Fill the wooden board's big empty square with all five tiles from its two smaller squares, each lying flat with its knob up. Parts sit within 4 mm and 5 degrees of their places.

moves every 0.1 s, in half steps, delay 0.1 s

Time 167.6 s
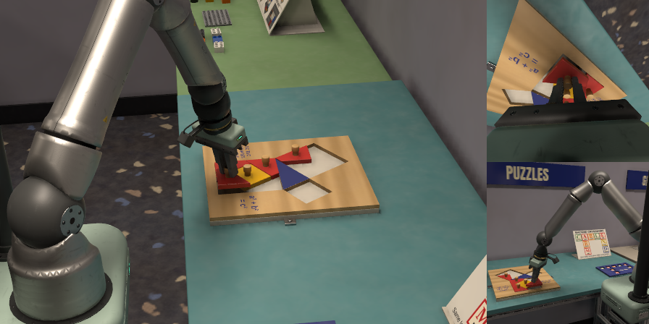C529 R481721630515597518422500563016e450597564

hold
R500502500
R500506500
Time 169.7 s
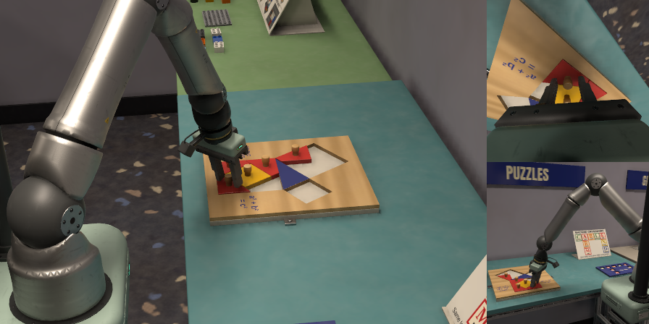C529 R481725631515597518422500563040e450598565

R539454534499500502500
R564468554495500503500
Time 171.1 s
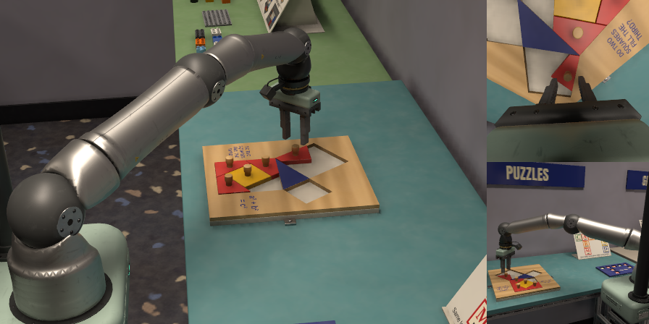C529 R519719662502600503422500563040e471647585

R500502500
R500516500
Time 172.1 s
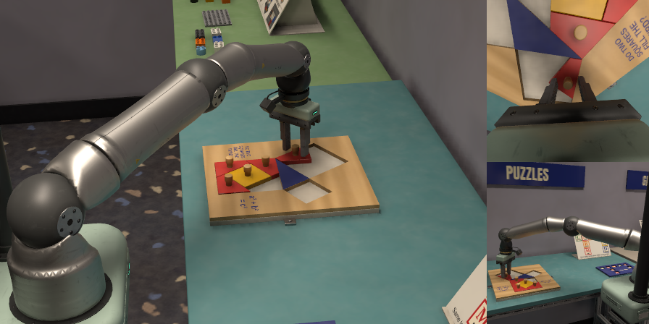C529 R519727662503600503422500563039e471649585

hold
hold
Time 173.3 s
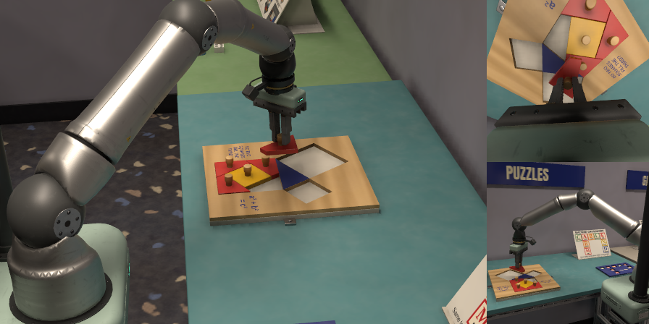C529 R506711639503600504422500563016e468612567

R460536425
R475546452
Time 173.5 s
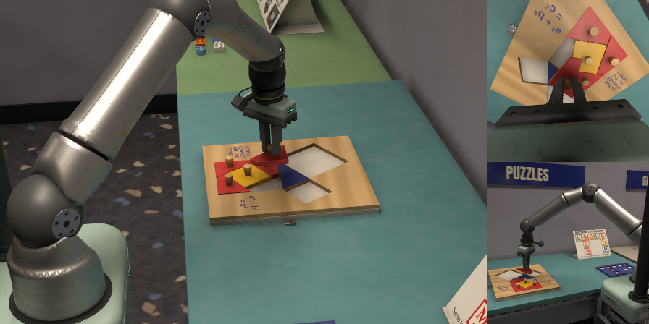C529 R502716631503600503422500563016e466607563

R488546480
R497532495
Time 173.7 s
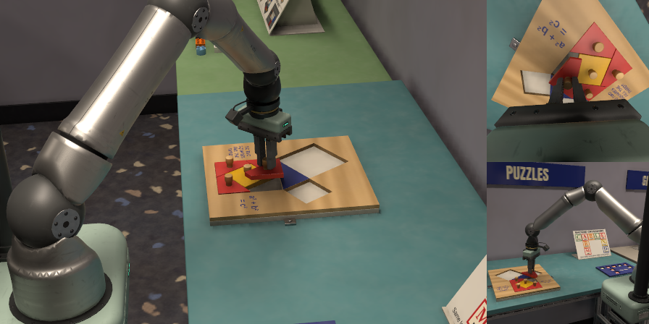C529 R501720630503600503422500563016e467607564

hold
hold
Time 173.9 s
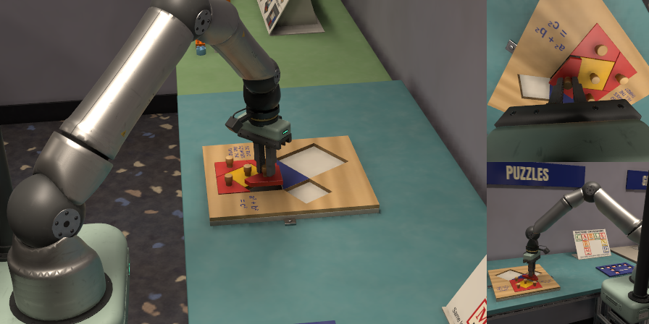C529 R501721630503600503422500563016e467608564

hold
R500506500
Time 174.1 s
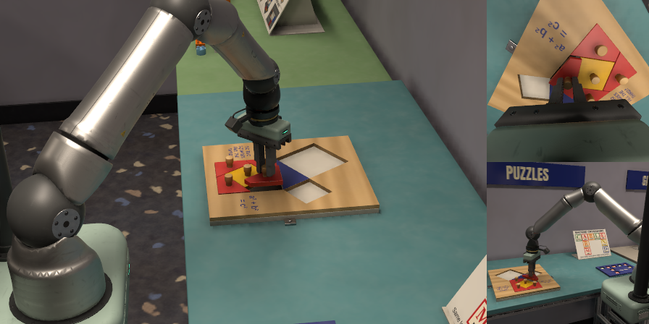C529 R501722630503600503422500563016e467608564

R500512500
R500514500
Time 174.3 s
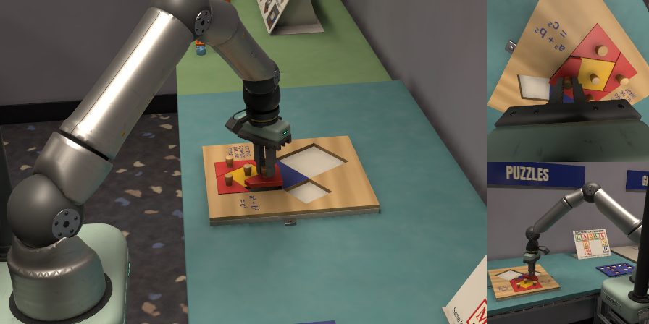C529 R501723630503600503422500563016e467609564

R500514500
R500512500
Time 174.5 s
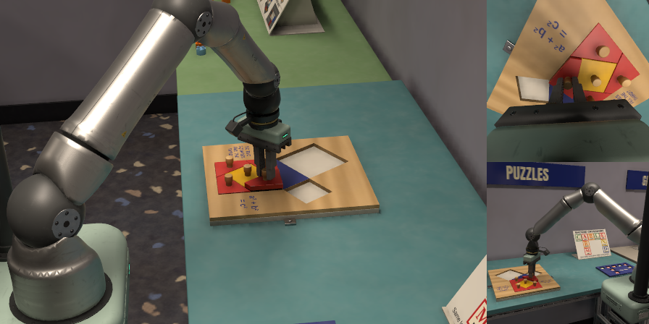C529 R501724630503600503422500563016e468609565

R502512501
R500510500
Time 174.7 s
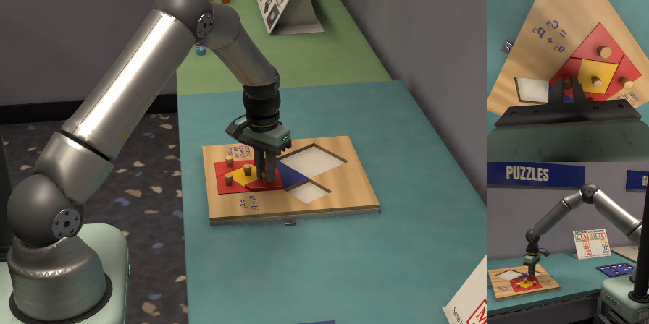C529 R501726630503600503422500563016e468610565

R501508498
R501504498
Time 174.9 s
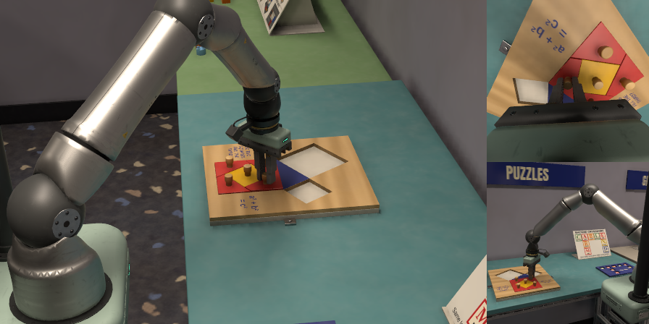C529 R501727630503600503422500563016e468611566

hold
hold
R500502500500498500524
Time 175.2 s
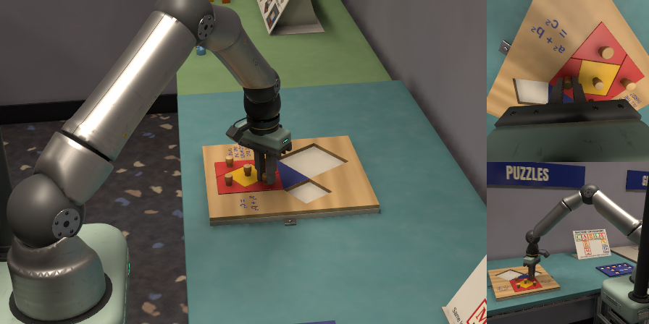C529 R501727630503600503422500563016e468611566

hold
hold
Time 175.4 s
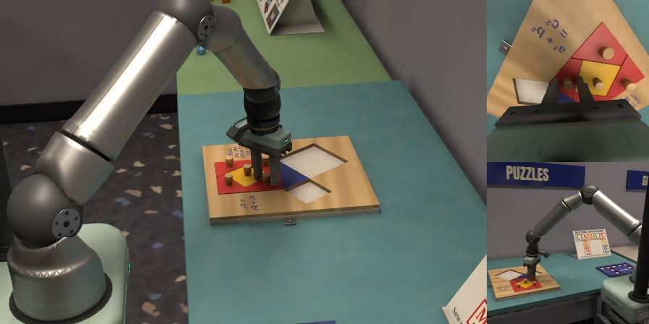C529 R501727630503600503422500562040e468611566

hold
R500490500
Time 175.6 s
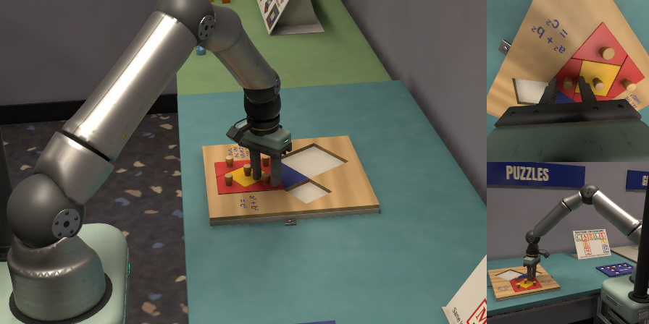C529 R501727630502600503422500562040e468611566

R500470500
R498448499
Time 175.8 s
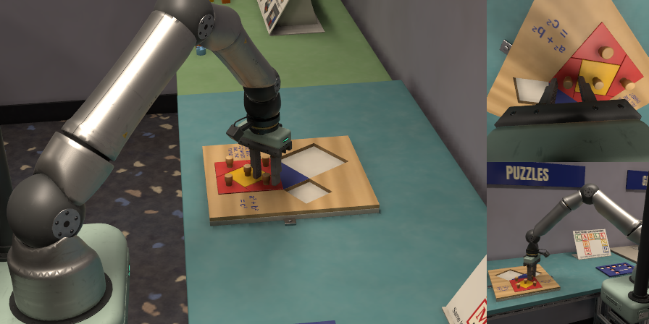C529 R501724630503600503422500562040e468609565

R495428496
R492416488
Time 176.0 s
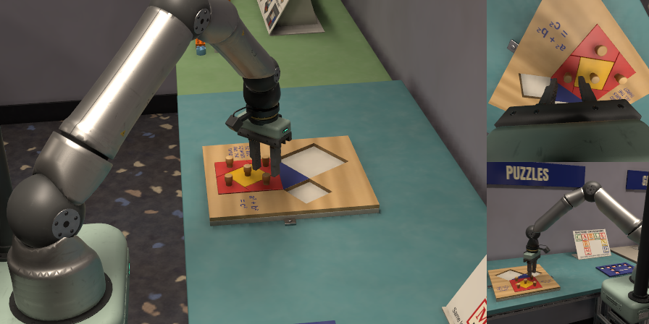C529 R501716629503600503422500562040e466605562

R483416479
R480432477
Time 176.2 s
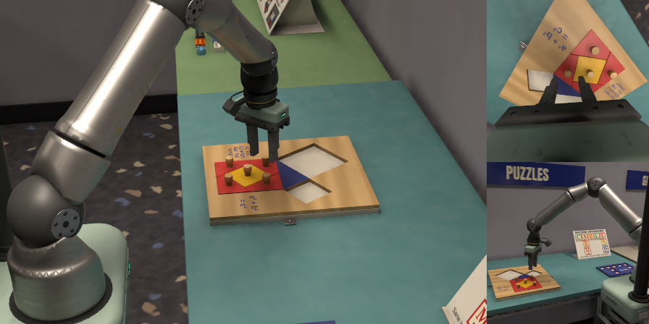C529 R499707627503600503422500562040e462599558

R483452479
R488472486
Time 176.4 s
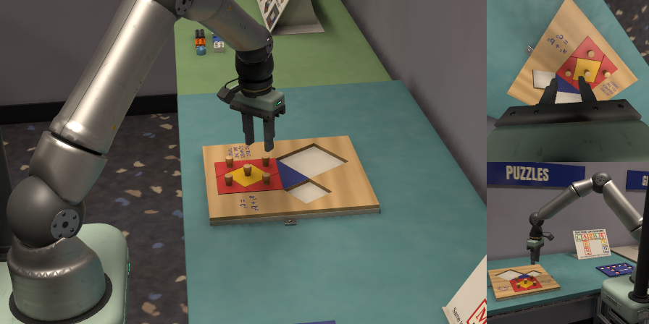C529 R497701625503600503422500562040e460595554

R495488493
hold
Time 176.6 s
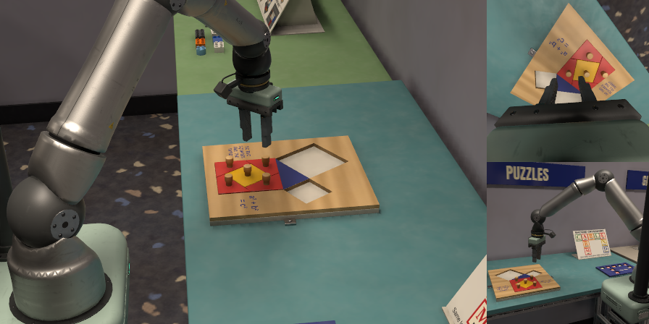C529 R496699624503600503422500562040e459594553

hold
hold
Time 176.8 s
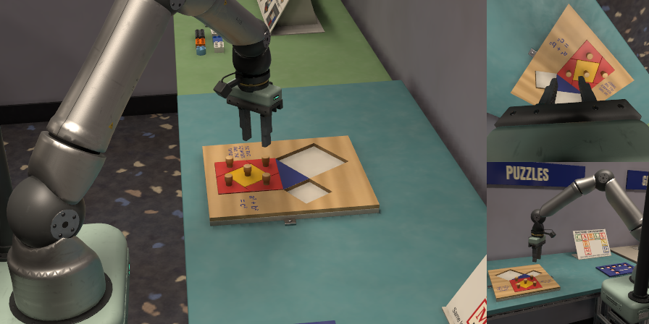C529 R497699624503600503422500562040e459594553

hold
hold
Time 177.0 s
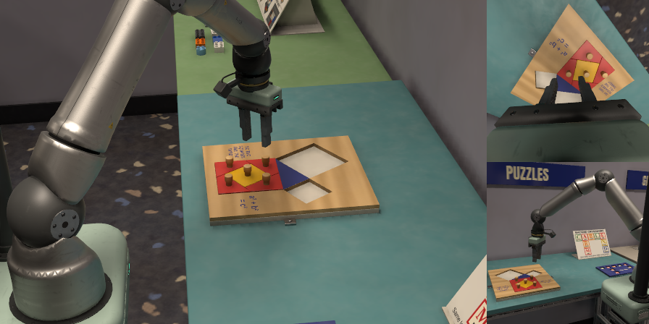C529 R497699624503600503422500562040e459594553

hold
hold
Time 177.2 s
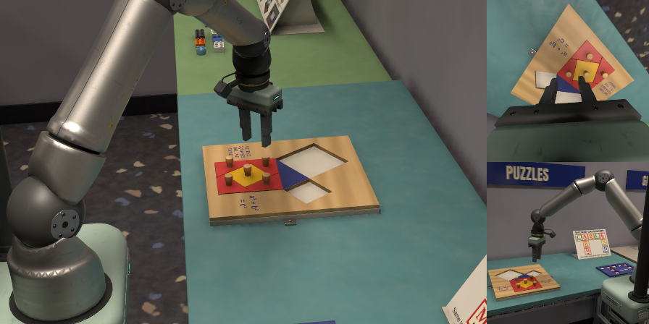C529 R497699624503600503422500562040e459594553

hold
hold
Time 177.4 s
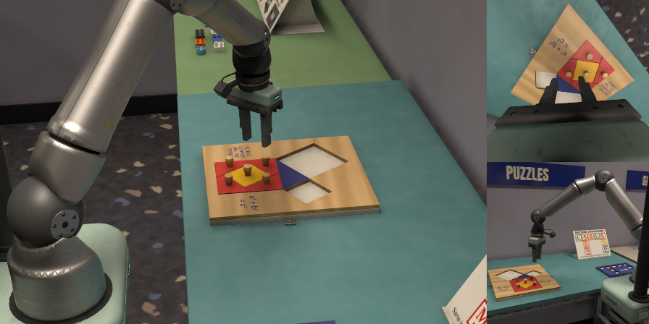C529 R497699624503600503422500562040e459594553

done
